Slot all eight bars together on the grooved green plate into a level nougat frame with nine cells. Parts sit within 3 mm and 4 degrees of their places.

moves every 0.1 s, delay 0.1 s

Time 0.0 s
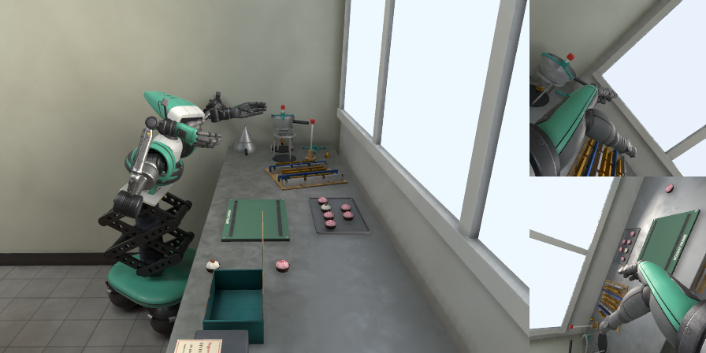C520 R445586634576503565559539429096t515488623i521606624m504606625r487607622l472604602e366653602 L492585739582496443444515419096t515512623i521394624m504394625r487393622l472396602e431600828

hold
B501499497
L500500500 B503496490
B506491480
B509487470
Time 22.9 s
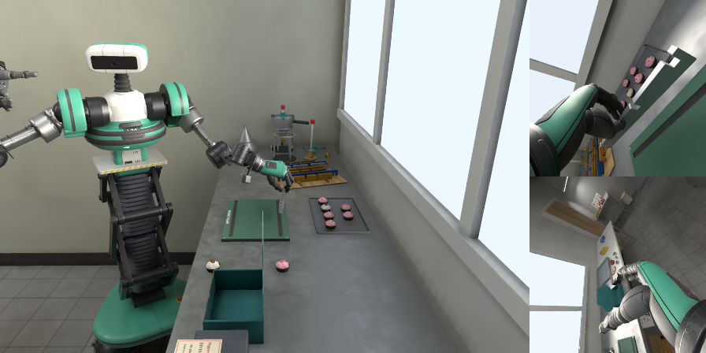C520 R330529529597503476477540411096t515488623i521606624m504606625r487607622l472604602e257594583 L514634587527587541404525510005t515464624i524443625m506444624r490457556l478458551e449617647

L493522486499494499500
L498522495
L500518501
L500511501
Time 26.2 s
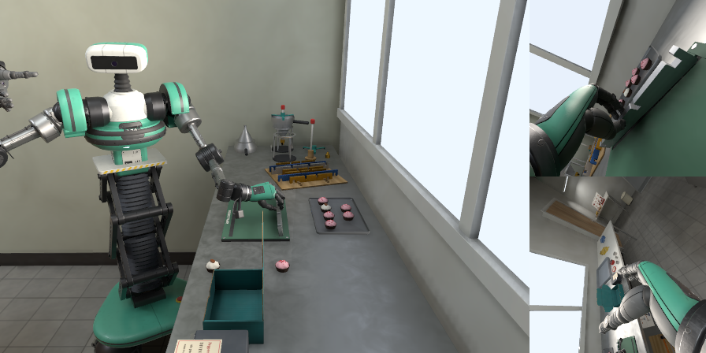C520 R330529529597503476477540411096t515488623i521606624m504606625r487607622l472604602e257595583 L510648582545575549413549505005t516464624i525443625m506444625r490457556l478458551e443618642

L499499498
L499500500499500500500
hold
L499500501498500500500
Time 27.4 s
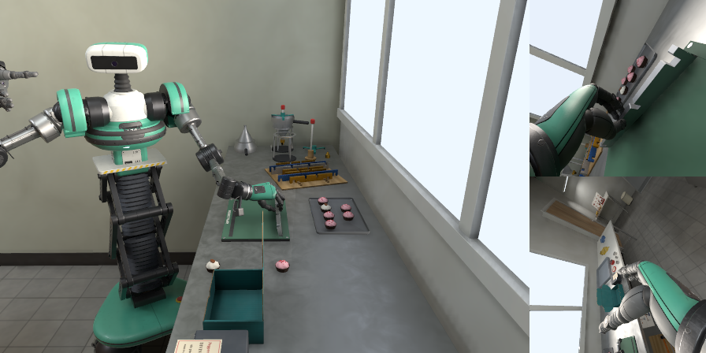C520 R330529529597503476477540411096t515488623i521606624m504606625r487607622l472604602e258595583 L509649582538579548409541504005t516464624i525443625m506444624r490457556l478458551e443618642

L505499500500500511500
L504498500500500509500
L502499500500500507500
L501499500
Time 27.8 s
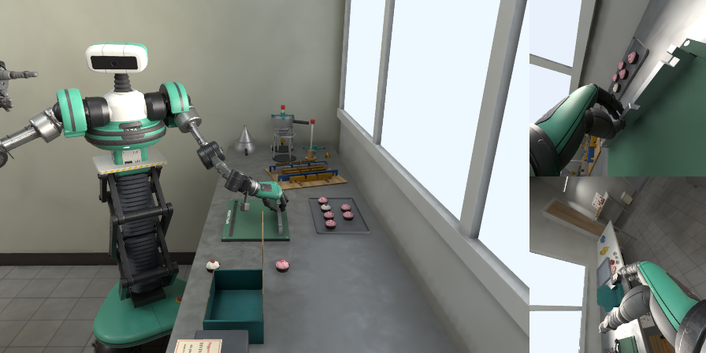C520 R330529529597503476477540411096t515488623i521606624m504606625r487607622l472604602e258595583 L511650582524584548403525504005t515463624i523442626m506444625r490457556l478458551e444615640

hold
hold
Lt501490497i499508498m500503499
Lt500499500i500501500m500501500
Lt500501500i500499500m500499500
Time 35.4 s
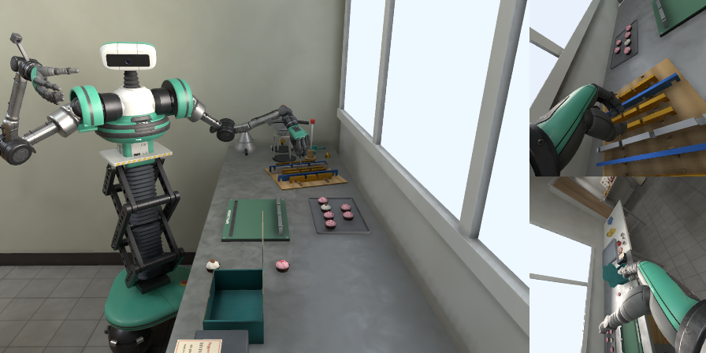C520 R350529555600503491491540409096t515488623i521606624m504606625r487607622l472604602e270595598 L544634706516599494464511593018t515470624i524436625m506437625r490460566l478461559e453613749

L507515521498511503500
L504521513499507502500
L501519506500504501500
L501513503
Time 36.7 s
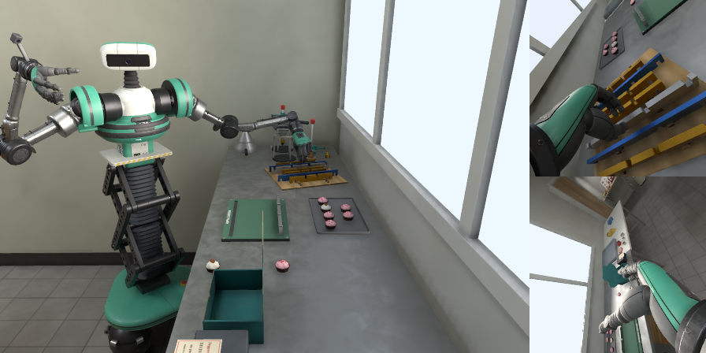C520 R350529555600503491491540409096t515488623i521606624m504606625r487607622l472604602e270595598 L545645712511599490475512596018t515470624i524436625m506437625r490460566l478461559e456611747

L500505498
L500505499
L500505500
L499505500
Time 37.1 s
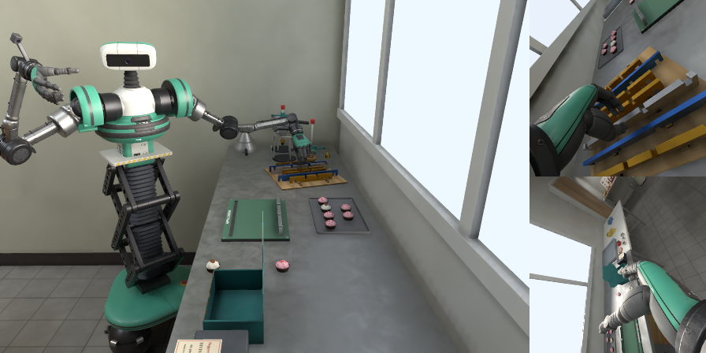C520 R350529555600503491491540409096t515488623i521606624m504606625r487607622l472604602e270595598 L545647711511599490475512596018t515470624i524436625m506437625r490460566l478461559e455612747

L499505500
L500505500
L500505500
L500505500
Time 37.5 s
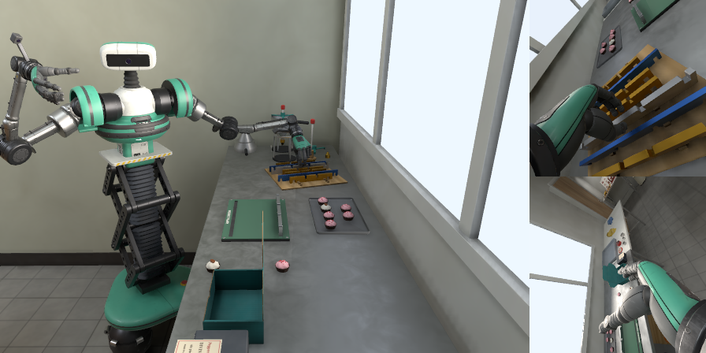C520 R350529555600503491491540409096t515488623i521606624m504606625r487607622l472604602e270595598 L545650711512599490475512596018t515470624i524436625m506437625r490460566l478461559e455612747

L500506500
L500504500
hold
hold
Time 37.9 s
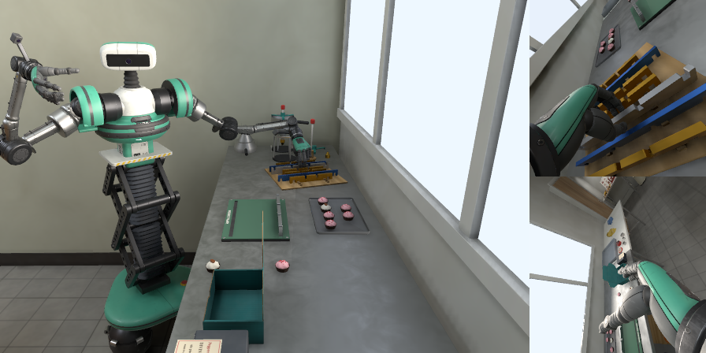C520 R350529555600503491491540409096t515488623i521606624m504606625r487607622l472604602e270595598 L545651711511599490475512596018t515470624i524436625m506437625r490460566l478461559e455613746

Lt500497500i500502500m500502500
L500500500t500495500i500505500m500504500
Lt500495500
Lt500495500i500505500m500504500
Lt500500499i500505500m500504500
Lt500499499i500501500m501500500
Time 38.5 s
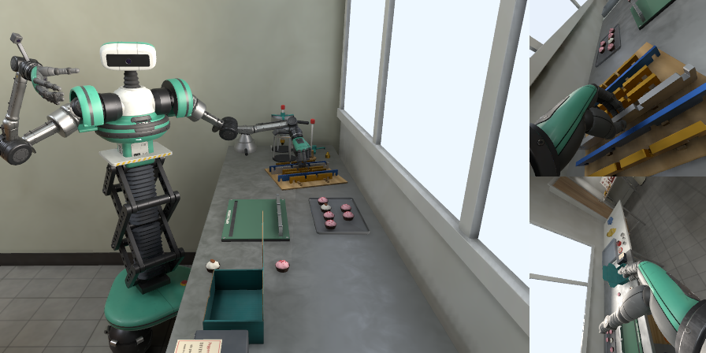C520 R350529555600503491491540409096t515488623i521606624m504606625r487607622l472604602e270595598 L545651711512599490475512596010t515466625i524441626m506441625r490460566l478461559e455613746

Lt501491497i499504498m500502498r500500499l501500499
Lt502481494i498506497m500505497r500500497l501500497
Lt502477492i498509496m499509496
Li498510496r500500497l501500497
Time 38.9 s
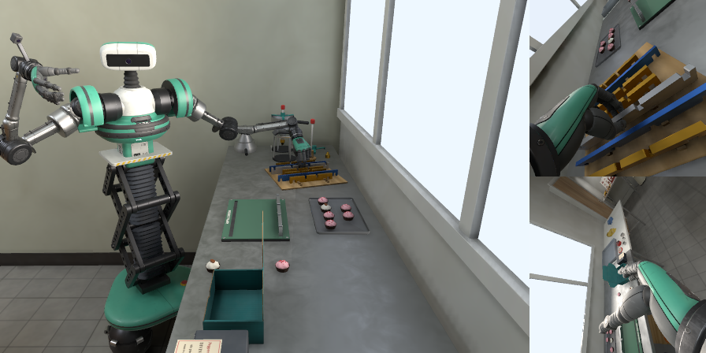C520 R350529555600503491491540409096t515488623i521606624m504606625r487607622l472604602e270595598 L545651711511599491475512596008t515464624i524442625m506441624r490460565l479461558e455613746

Lr500500497l501500498
Ll501500498
Lt502481492r500500497l500500498
L500498500
L500494500r500499497l500500498
L500489500
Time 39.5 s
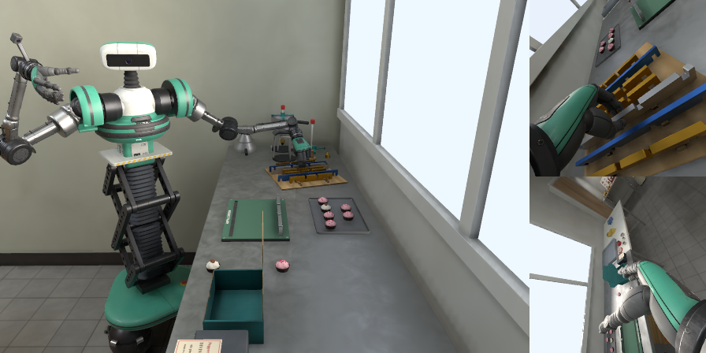C520 R350529555600503491491540409096t515488623i521606624m504606625r487607622l472604602e270595598 L545651711511599491475512596007t515463624i524442625m506441625r490460559l479461554e455613746

L500481500
L499473499t502481493r500499498l500499499
L497465496500499500500
L493464489500497500500
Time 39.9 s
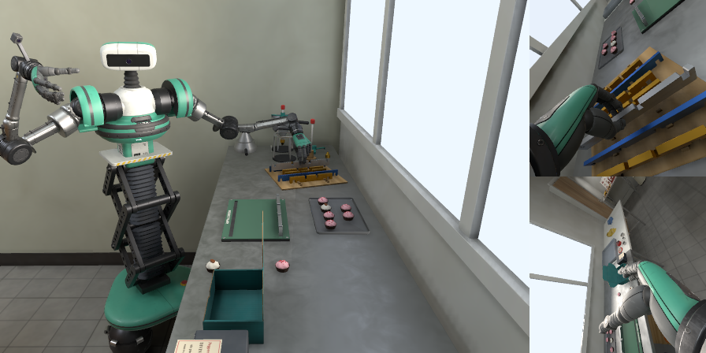C520 R350529555600503491491540409096t515488623i521606624m504606625r487607622l472604602e270595598 L545643711512599490475512596007t515463624i524442625m506441625r490459557l479460552e456610748

L484475474499492499500r499499499l500499499
L477488460499488498500
L472496453499487498500
L472497452498487498500
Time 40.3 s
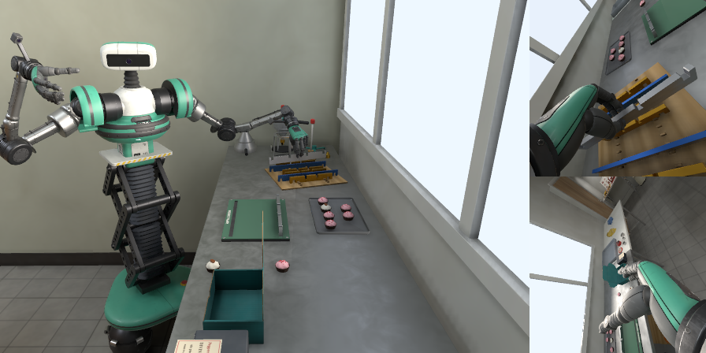C520 R350529555600503491491540409096t515488623i521606624m504606625r487607622l472604602e270595598 L538634699515599492463513592007t515464624i524442625m506442625r490458556l478459551e449618748

L472498452498487498500
L472498452498487498500
L471499452498487498500
L472499452498486498500
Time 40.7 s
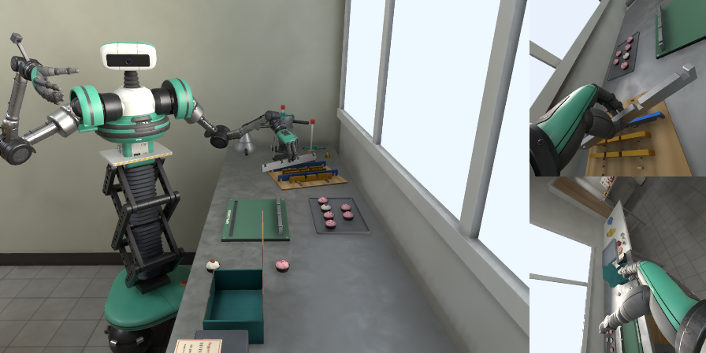C520 R350529555600503491491540409096t515488623i521606624m504606625r487607622l472604602e270595598 L527634681518598493448516584007t515464624i524442625m506442625r490458556l478459551e443624746

L472498452498486498500
L472499452498487499500
L472499452498487498500e495513468
L472499452498487498500
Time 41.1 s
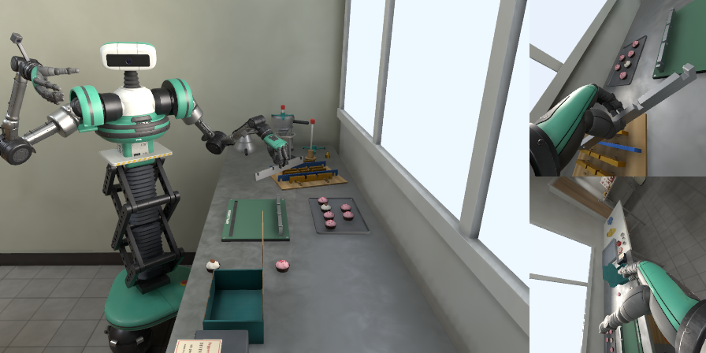C520 R350529555600503491491540409096t515488623i521606624m504606625r487607622l472604602e270595598 L514634659522597495431519570007t515464624i524442625m506442625r490458556l478459551e439631735

L472498452499486498500
L473498453499486498500
L473498453499486498500
L473499453498487498500
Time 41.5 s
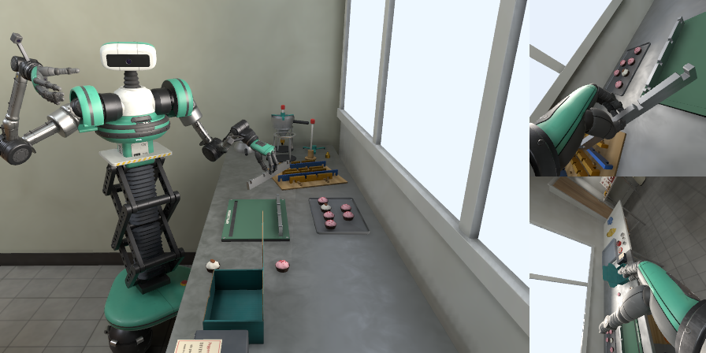C520 R350529555600503491491540409096t515488623i521606624m504606625r487607622l472604602e270595598 L502634639526597498419523554007t515464624i524442625m506442625r490458556l478459551e437635717

L473498452498487497500
L472499452499487497500
L472498452499486498500e501488457
L473499453499486498500e510481460
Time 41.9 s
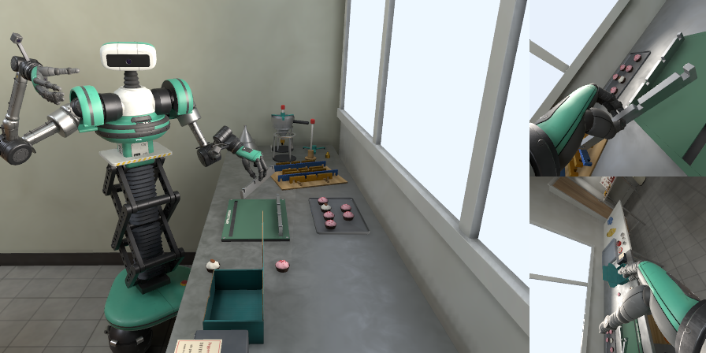C520 R350529555600503491491540409096t515488623i521606624m504606625r487607622l472604602e270595598 L489634618529596502411526537007t515464624i524442625m506442625r490458556l478459551e433633698

L475499454499486498500e502479456
L474499453498487498500e488480451
L472498452498487498500e482476449
L472500454498487498500e487469452
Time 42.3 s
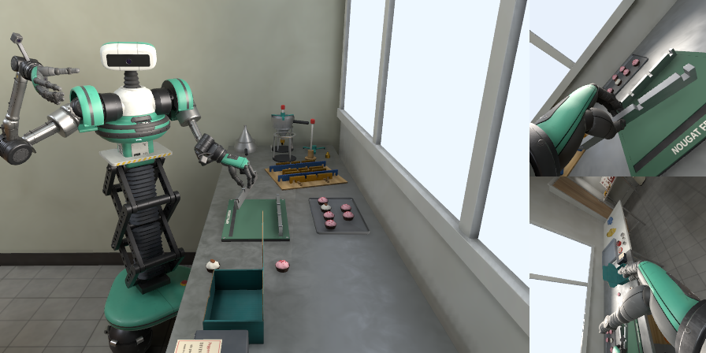C520 R350529555600503491491540409096t515488623i521606624m504606625r487607622l472604602e270594598 L480634601530595505406529520007t515464624i524442625m506442625r490458556l478459551e432626683

L477506462498490498500e494468462
L484515473499492499500e496474473
L492522486e499485486
L498523496e502495496
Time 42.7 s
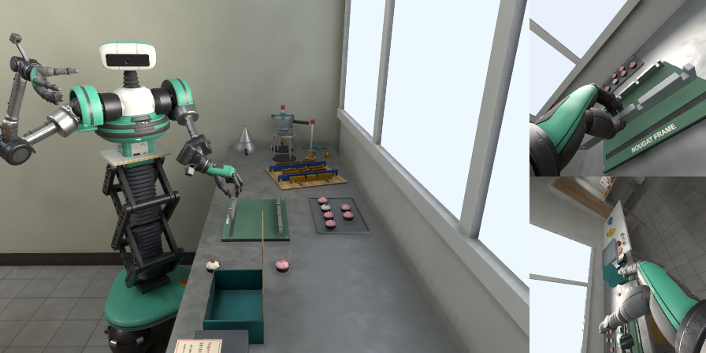C520 R350529555600503491491540409096t515488623i521606624m504606625r487607622l472604602e270595598 L469639584532594509405532504007t515464624i524442625m506442625r490458556l478459551e427612665

L501517500499500500500e504499501
L500511501e503500501
Le502500500
hold
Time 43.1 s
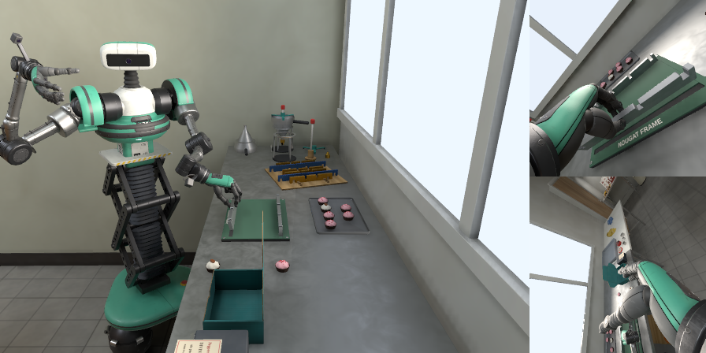C520 R350529555600503491491540409096t515488623i521606624m504606625r487607622l472604602e270595598 L469646583532594509405532503007t515464624i524442625m506442625r490458556l478459551e428612666

hold
hold
L500499501
Lt501481493m500509496r500499500l500499500
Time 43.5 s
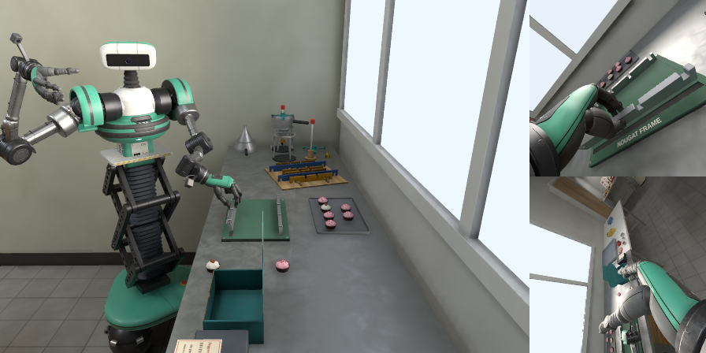C520 R350529555600503491491540409096t515488623i521606624m504606625r487607622l472604602e270595598 L469646583532594509405532503007t515464624i524442625m506442625r490458556l478459551e429612666

hold
hold
L499500501
L499502501501499499500
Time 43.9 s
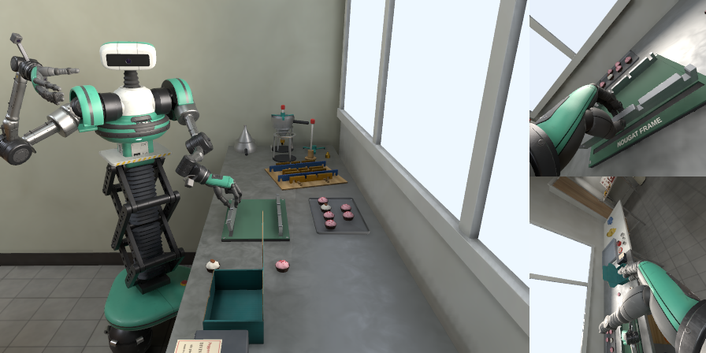C520 R350529555600503491491540409096t515488623i521606624m504606625r487607622l472604602e270595598 L469646583532594509405531503007t515464624i524442625m506442625r490457556l478458551e429612666

L499503500e502497498
L499503499501499499500e503495498
L499504500e503496498
L499503500501500499500e502497499
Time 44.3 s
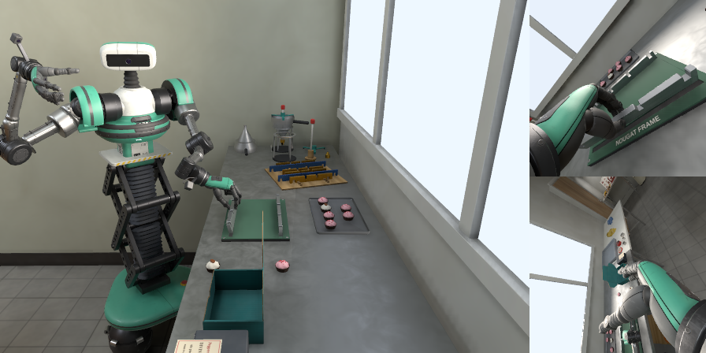C520 R350529555600503491491540409096t515488623i521606624m504606625r487607622l472604602e270595598 L468648583533594511406533502007t515464624i524442625m506442625r490457556l478458551e429611665

L499504501e502497499
L499504501e502497499
L499502499e501497499
L500501498e501497498
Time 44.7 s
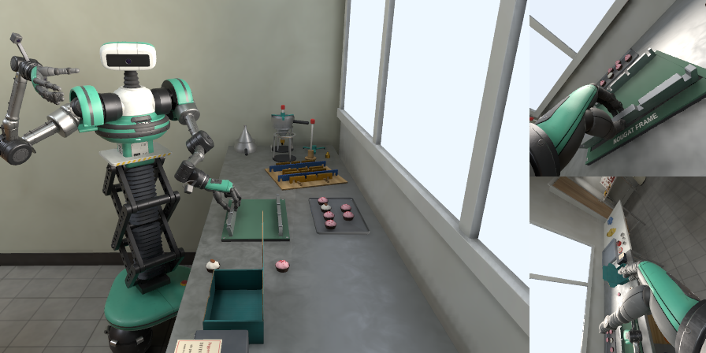C520 R350529555600503491491540409096t515488623i521606624m504606625r487607622l472604602e270594598 L468650584534594511406533503007t515464624i524442625m506442625r490457556l478458551e430610665

L500500497e501495497
L500499498e502495497
L499499499499500500500e503497499
Le504498501
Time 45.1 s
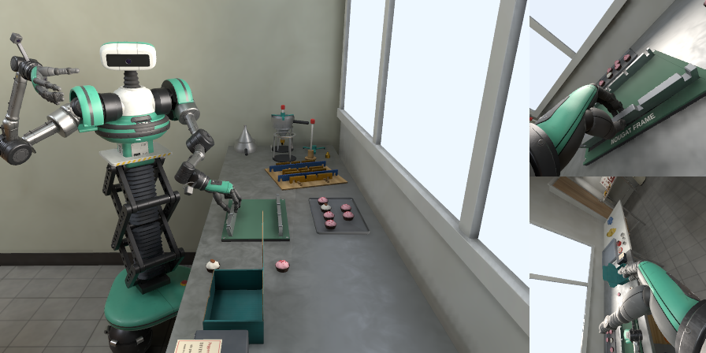C520 R350529555600503491491540409096t515488623i521606624m504606625r487607622l472604602e270595598 L468651583533594511406533503007t515464624i524442625m506442625r490457556l478458551e430608664

L499500501498500500500
Le505500503
L499501502499500500500
L498500502
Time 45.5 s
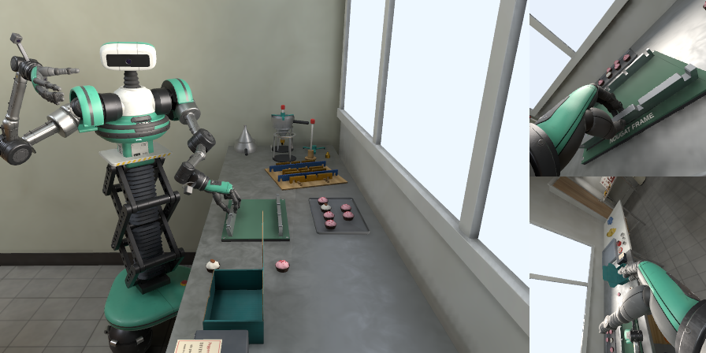C520 R350529555600503491491540409096t515488623i521606624m504606625r487607622l472604602e270595598 L468651583533594509406533502007t515464624i524442625m506442625r490457556l478458551e432608664

L497500502
L497500501500500501500
L500499501500500505500
L503499500500500510500
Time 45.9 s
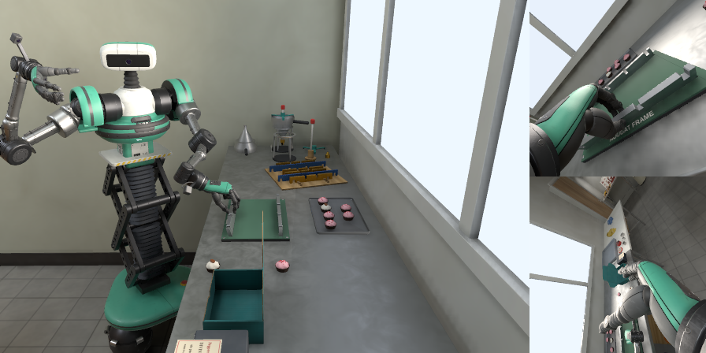C520 R350529555600503491491540409096t515488623i521606624m504606625r487607622l472604602e270595598 L467651583533594509406533502007t515464624i524442625m506442625r490457556l478458551e432609665

L505499500500500513500
L505500501500500513500
L505500501500500511500
L504500501500499509500
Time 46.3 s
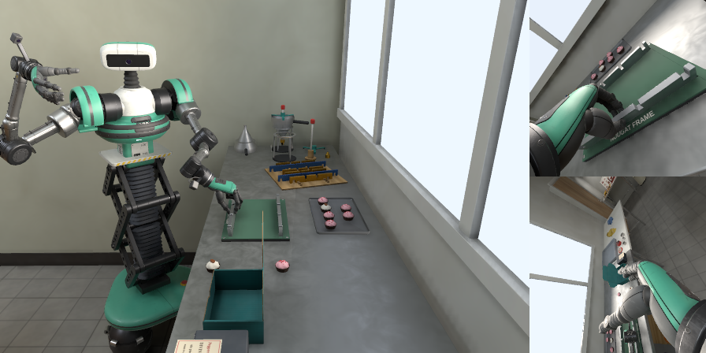C520 R350529555600503491491540409096t515488623i521606624m504606625r487607622l472604602e270595598 L468651583515598509401515502007t515464624i524442625m506442625r490457556l478458551e435607665

L503500501500499506500
hold
hold
hold
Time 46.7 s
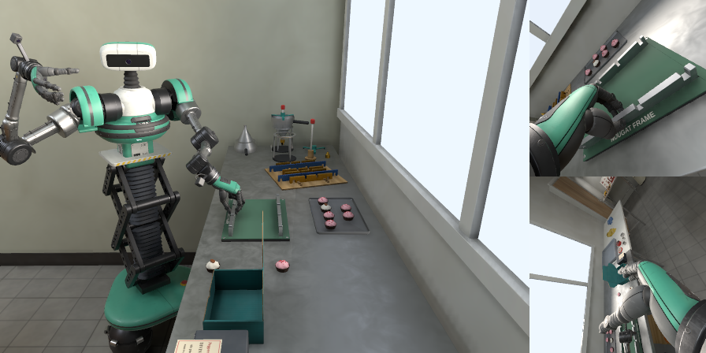C520 R350529555600503491491540409096t515488623i521606624m504606625r487607622l472604602e270595598 L469652583508599509400508501007t515464624i524442625m506442625r490457556l478458551e435606665

L500501500t500490497i499505499m500505498
Lt499500500i500501500m500501500
Lt500501500i500499500m500499500
Lt500501500i500498500m500498500
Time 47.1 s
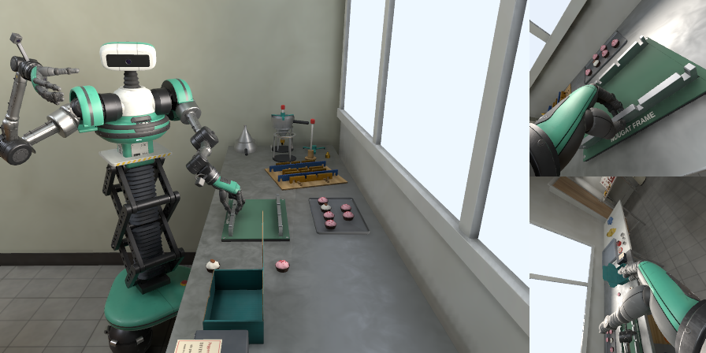C520 R350529555600503491491540409096t515488623i521606624m504606625r487607622l472604602e270595598 L469652583508599510400508501008t515465624i524442625m507442625r490457556l478458551e435606665

Lt500502500i500498500m500498500
Lt500502500i500497500m500497500
Lt500505500i500496500m500496500r500501504l501502502
Li500496500l500501503
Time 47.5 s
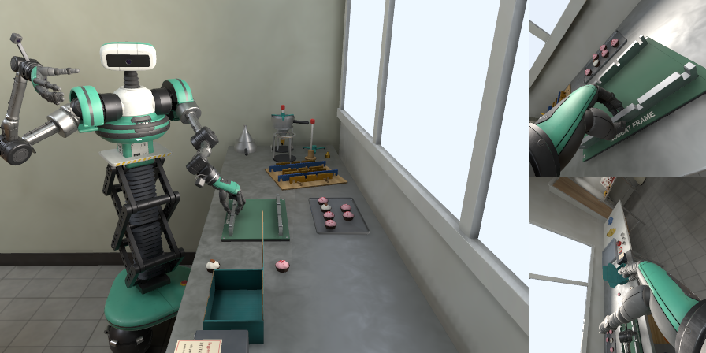C520 R350529555600503491491540409096t515488623i521606624m504606625r487607622l472604602e270595598 L469652583508599510400508501013t515467625i524439625m507439625r490457556l478458551e435606665

Lm500497500r500502507l501502505
Lr500500504l500501503
Lr500499503
Lr500500502l500500502
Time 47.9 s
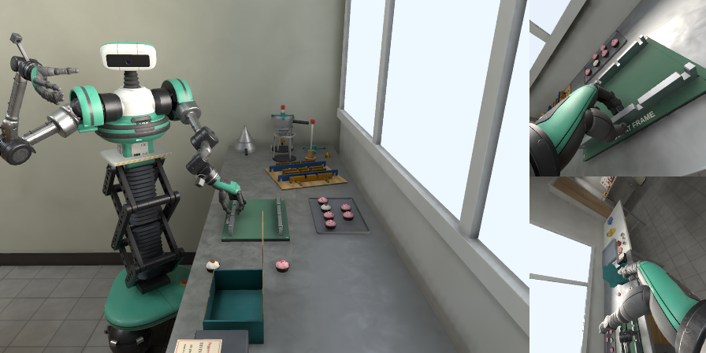C520 R350529555600503491491540409096t515488623i521606624m504606625r487607622l472604602e270595598 L469652583508599510400508501021t515471624i524435625m507435625r490459562l478460556e435606665

hold
hold
L500497501r500501501l501500502
L500492501
L500485501r500501501
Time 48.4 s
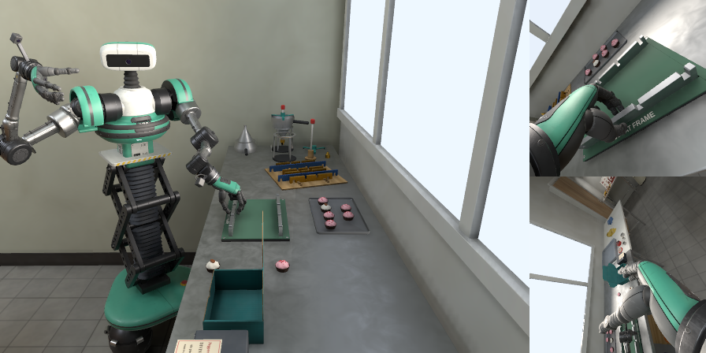C520 R350529555600503491491540409096t515488623i521606624m504606625r487607622l472604602e270595598 L469651583508599509400508501021t515471624i524435625m507435625r490459565l478460558e435606665

L500478500r500500501l500501501
L500471500e507490499
L500466500e508487498
L500467500
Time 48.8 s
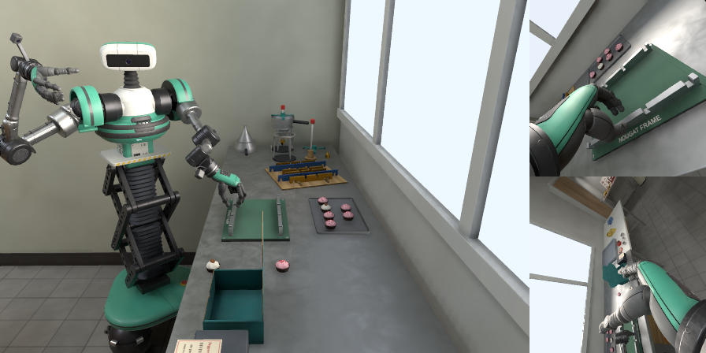C520 R350529555600503491491540409096t515488623i521606624m504606625r487607622l472604602e270595598 L469643583508599509400508501021t515471624i524435625m507435625r490460566l478461560e437604665

L500474500
L500483500
L500492500
hold
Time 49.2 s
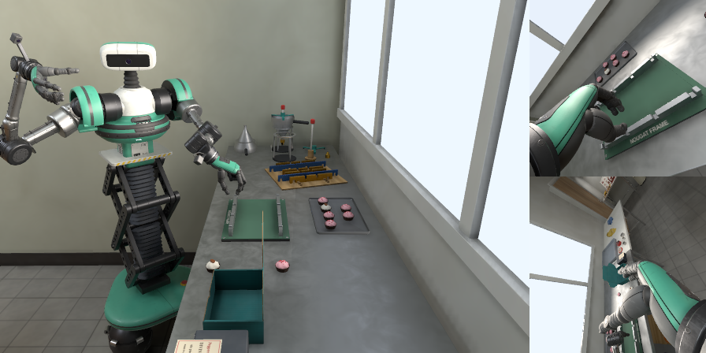C520 R350529555600503491491540409096t515488623i521606624m504606625r487607622l472604602e270595598 L469631583508599509400508501021t515471624i524435625m507435625r490460566l478461560e439600664

hold
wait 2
B502499501
B508494506
B516487512
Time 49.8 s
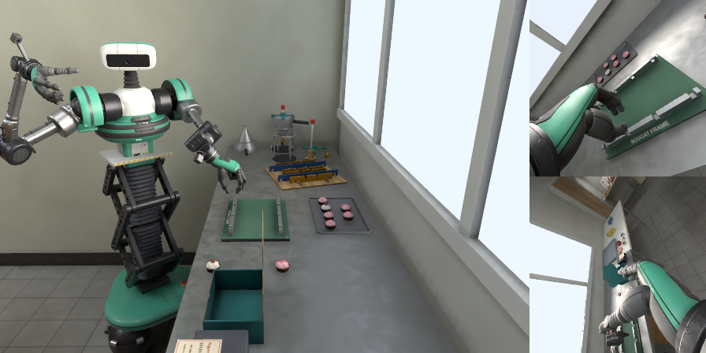C520 R350529555600503492491539408096t515488623i521606624m504606625r487607622l472604602e271595596 L470631583508599509400508501021t515471624i524435625m507435625r490460566l478461560e439600663

B524481517
L500502495 B531476521
B535473525
B537472526
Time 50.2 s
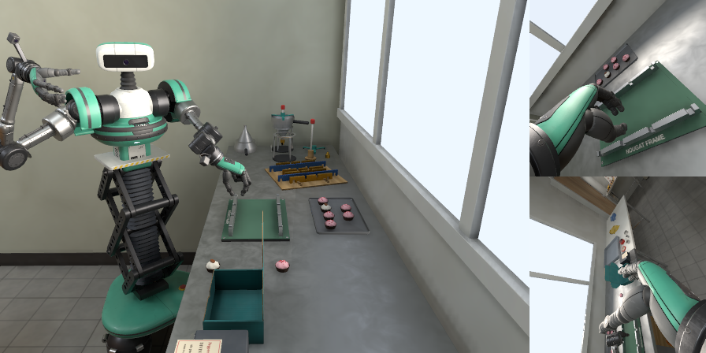C520 R359529538600503498497540408096t515488623i521606624m504606625r487607622l472604602e277595576 L476631574508599510400508495021t515471624i524435625m507435625r490460566l478461560e441600652

B536473525
B533476523
B527480520
B520485515
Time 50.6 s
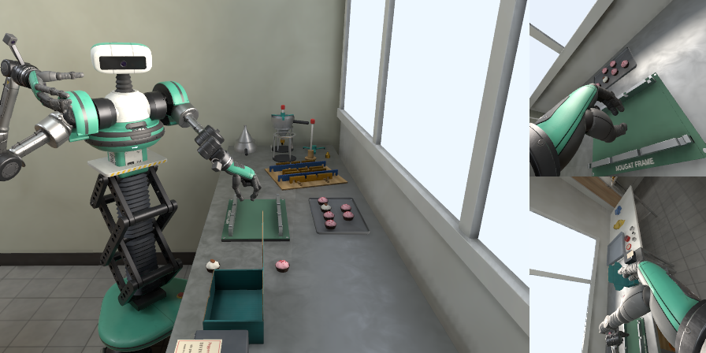C520 R370529521600503505503540408096t515488623i521606624m504606625r487607622l472604602e286595553 L484632565507599511401508488021t515471624i524435625m507435625r490460566l478461560e444600641

B512490509
hold
hold
hold
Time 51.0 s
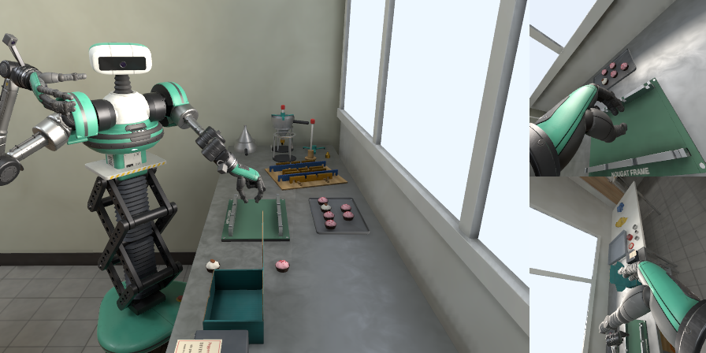C520 R372529518600503507505540408096t515488623i521606624m504606625r487607622l472604602e288595548 L486631563507599511401508486021t515471624i524435625m507435625r490460566l478461560e445600639

hold
hold
hold
hold
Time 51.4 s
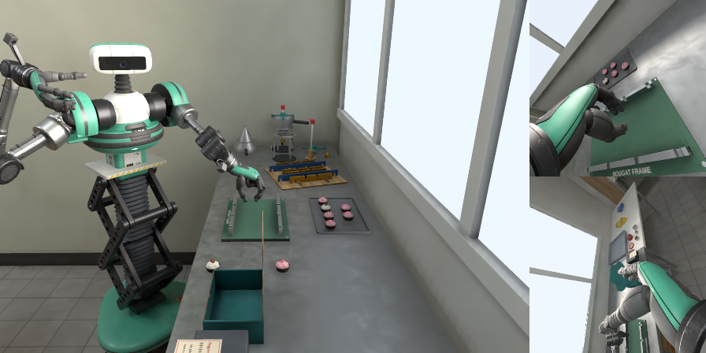C520 R373529518600503506505540408096t515488623i521606624m504606625r487607622l472604602e288595548 L486631563507599511401508486021t515471624i524435625m507435625r490460566l478461560e445600639

hold
hold
hold
L503500506501502500500t500498500i500502500m500501500
